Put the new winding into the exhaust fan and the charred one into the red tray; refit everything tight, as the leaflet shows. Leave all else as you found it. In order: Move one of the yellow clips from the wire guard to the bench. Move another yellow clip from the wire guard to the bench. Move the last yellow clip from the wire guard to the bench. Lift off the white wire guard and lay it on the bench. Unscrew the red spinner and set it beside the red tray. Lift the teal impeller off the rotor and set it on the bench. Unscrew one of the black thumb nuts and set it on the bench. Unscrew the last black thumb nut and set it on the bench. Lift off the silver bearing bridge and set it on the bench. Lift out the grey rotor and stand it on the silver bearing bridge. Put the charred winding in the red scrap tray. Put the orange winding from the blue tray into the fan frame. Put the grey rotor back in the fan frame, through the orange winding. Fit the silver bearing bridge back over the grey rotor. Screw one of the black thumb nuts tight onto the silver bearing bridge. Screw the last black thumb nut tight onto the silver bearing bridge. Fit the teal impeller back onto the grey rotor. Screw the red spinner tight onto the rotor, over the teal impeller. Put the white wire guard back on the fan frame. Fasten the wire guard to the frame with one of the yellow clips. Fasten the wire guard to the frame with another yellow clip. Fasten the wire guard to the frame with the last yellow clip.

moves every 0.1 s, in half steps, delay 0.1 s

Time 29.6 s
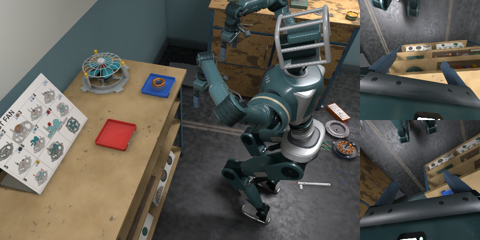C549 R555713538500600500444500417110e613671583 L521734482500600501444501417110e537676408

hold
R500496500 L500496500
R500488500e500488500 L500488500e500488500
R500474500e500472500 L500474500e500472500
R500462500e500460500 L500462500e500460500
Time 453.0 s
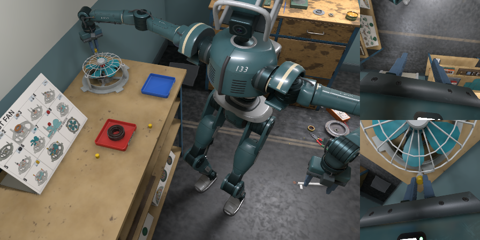C549 R378741587500600500421500439016e451686571 L607723362500600500591500459060e665683408

R499500497
hold
R502500497
hold
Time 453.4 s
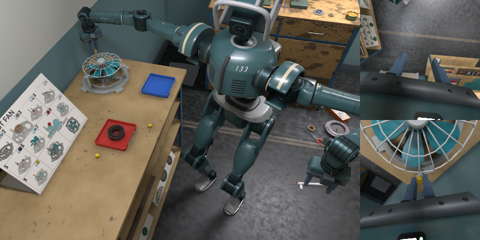C549 R378741587500600500421500439016e451687571 L607723362500600500591500459060e665683408

R504500498
R503500499
R502500501
hold
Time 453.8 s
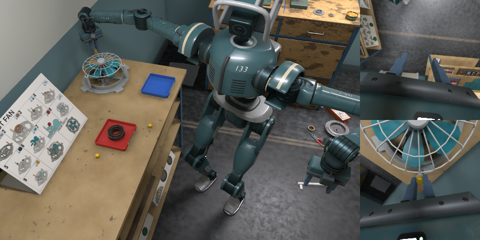C549 R378741587499600500421500439016e452686572 L607723362500600500591500459060e665683409

hold
R499500502
R497500501
R498500499
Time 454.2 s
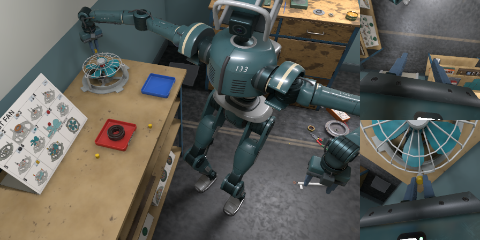C549 R378741587500600500421500439016e451687571 L607723362500600500591500459060e665683408

R501500498
R501502498
R500504500
R500504500
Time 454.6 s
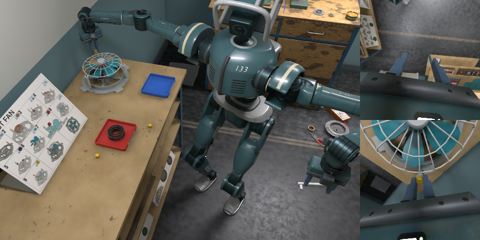C549 R378741587500600500421500439016e451687571 L607723362500600500591500459060e665683408

hold
hold
R500502500
R500504500
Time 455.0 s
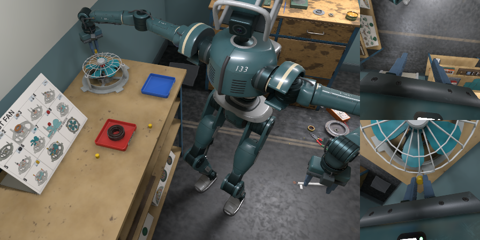C549 R378742587500600500421500439016e451687571 L607723362500600500591500459060e665683408

R500508500
R500512500
R500516500
R500520500
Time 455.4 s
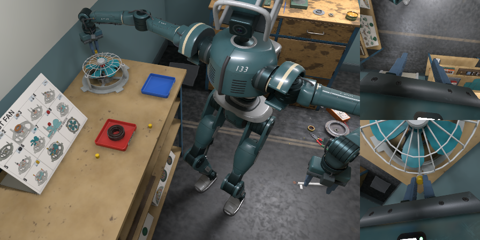C549 R378743587499600499420499439016e451687571 L607723362500600500591500459060e665683409

hold
R499520497
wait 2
R499510497
R501502498
